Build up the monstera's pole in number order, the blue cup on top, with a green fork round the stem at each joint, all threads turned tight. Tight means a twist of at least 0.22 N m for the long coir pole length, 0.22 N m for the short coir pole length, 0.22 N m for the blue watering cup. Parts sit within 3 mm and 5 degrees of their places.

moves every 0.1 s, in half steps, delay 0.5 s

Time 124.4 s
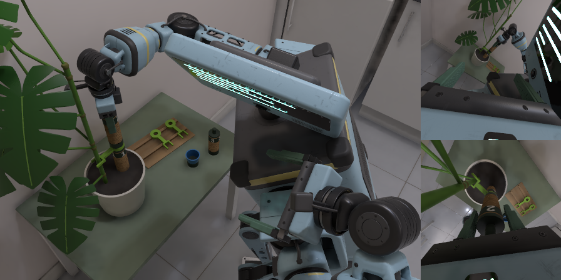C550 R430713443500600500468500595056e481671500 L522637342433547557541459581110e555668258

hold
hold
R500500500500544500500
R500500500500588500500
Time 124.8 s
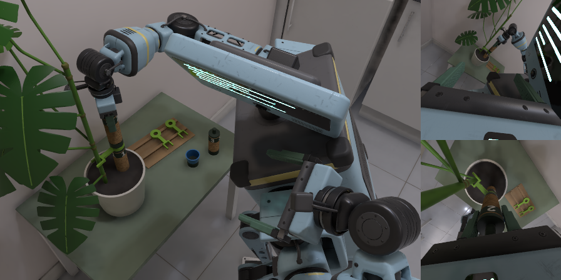C550 R430713443500600500468500595044e481671500 L522637342433547557541459581110e555668258

R500500500500604500500
R500500500498604499500
R500500500498604499500
R500500500498604499500
R500500500498604499500e502490501
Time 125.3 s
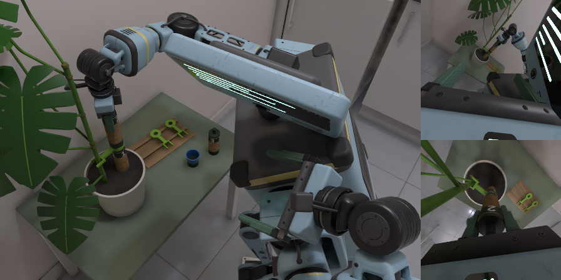C550 R430713443500600500500500600044e481670500 L522637342433547557541459581110e555668258

R500500500498604499500
R500500500498604499500
R500500500498602499500
R500500500498602499500
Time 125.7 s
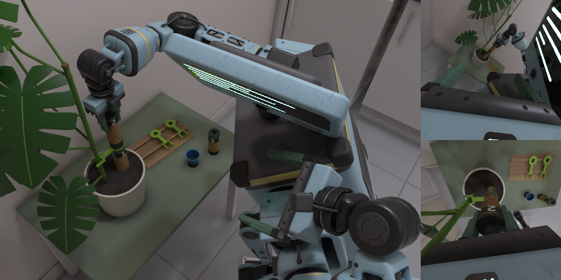C550 R430713443500600501570500571044e481670500 L522637342433547557541459581110e555668258

R500500500498598499500
R500500500498562499500
R500500500498522499513
hold
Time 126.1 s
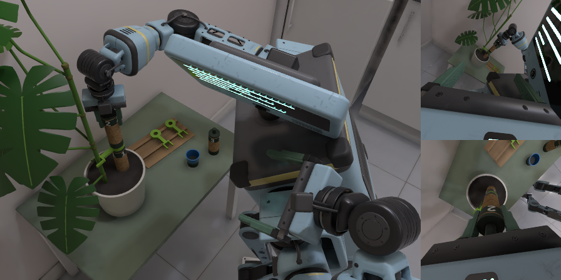C550 R430713443500600501600500501044e481668500 L522637342433547557541459581110e555668258

hold
hold
R500500500500492500500
R500500500500456500500
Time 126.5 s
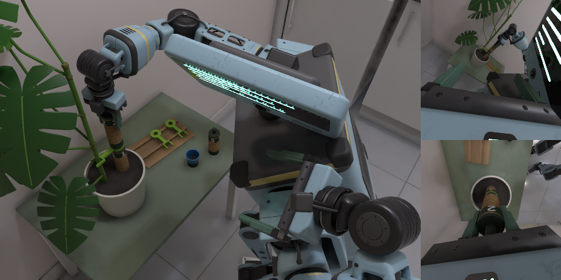C550 R430713443500600501590500455046e481668499 L522637342433547557541459581110e555668258

R500500500499418502500
R500500500499400502500
R500500500500396500500
R501500498500396500500e498498496
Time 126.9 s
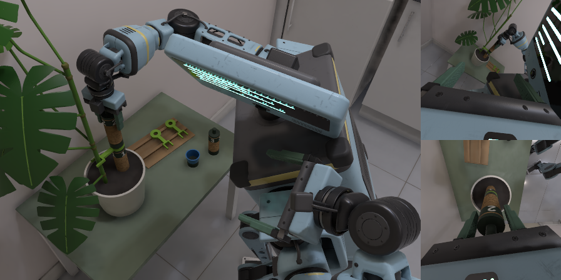C550 R430713443500600500591500458057e481668500 L522637342433547557541459581110e555668258

R500500500502396501500
R500500500500396503500
R500502500500396500500
R500500500500398500500
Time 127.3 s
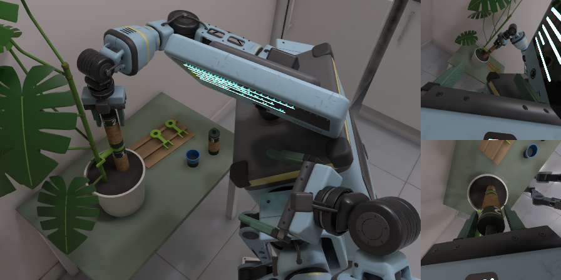C550 R430713443500600500597500525057e481669500 L522637342433547557541459581110e555668258

R500500500500398500500
R500500500499396502500
R500500500499404502500
R500500500502440501500
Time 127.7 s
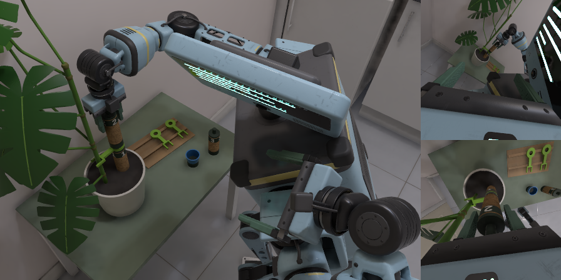C550 R430713443500600500551500586057e481670500 L522637342433547557541459581110e554668258

R500500500502480501500
R500500500500496500500
R499500502500500500484
hold
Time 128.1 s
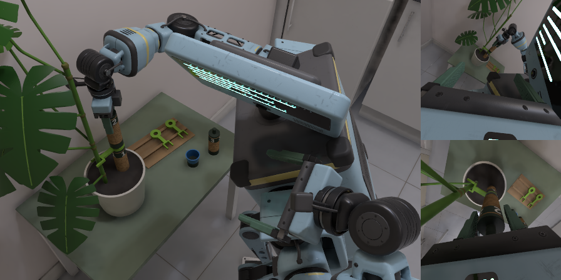C550 R430713443500600500477500597057e481671500 L522637342433547557541459581110e554668258

R500500500
hold
R500500500500500500495
hold
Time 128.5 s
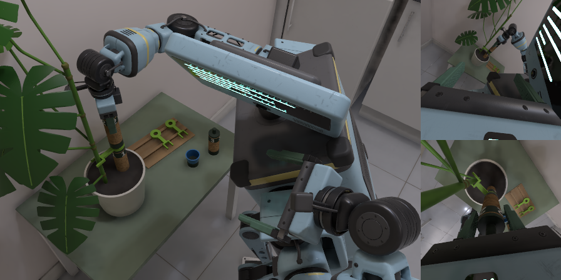C550 R430713443500600500468500595054e481671499 L522637342433547557541459581110e554668258

R500500500500508500500
R500500500498544499500
R500500500498582499500
R500500500498600499500e502488501
R500500500498602499500
R500500500498604499500
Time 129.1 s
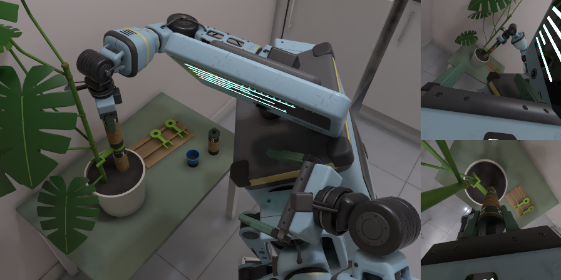C550 R430713443500600500469500595043e481671499 L522637342433547557541459581110e554668258

R500500500498604499500
R500500500498602499500
R501500498498602499500
R501500498498604499500
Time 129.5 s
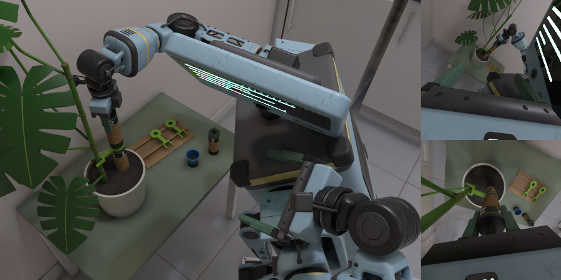C550 R430713443500600501529499596043e481670500 L522637342433547557541459581110e554667258

R500500500498604499500
R500500500498604499500
R500500500498596499500
R500500500498560499500
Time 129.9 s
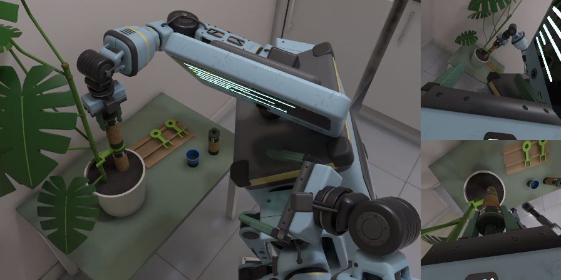C550 R430713443500600501588500548043e481669500 L522637342433547557541459581110e554668258

R500500500498522499513
hold
hold
hold
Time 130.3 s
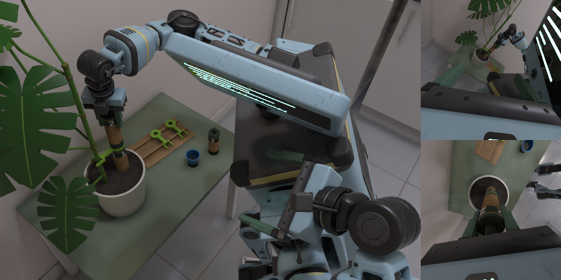C550 R430713443500600501596500472043e481668500 L522637342433547557541459581110e554668258

hold
hold
R500500500499456502500
R500500500499412502500
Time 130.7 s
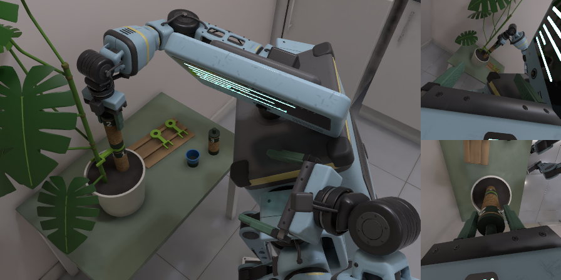C550 R430713443500600500590500455056e481668500 L522637342433547557541459581110e554668258

R500500500502398501500
R501500498502398501500e498496496
R501500498500396500500
R500500500500396500500
R499500502499396502500
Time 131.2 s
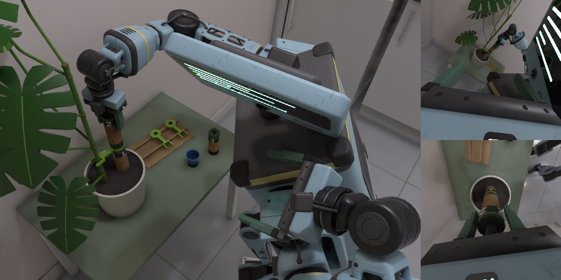C550 R430713443500600500597500477056e482669500 L522637342433547557541459581110e554668258

R500500500499398502500
R500500500502398501500
R500500500502398501500
R500500500500396500500
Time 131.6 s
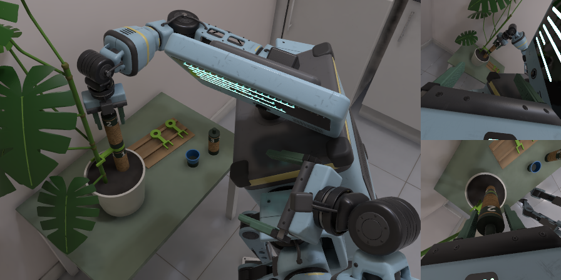C550 R430713443501600500585499552056e481669500 L522637342433547557541459581110e554668258

R500500500499404502500
R500500500499440502500
hold
R500500500500496500500
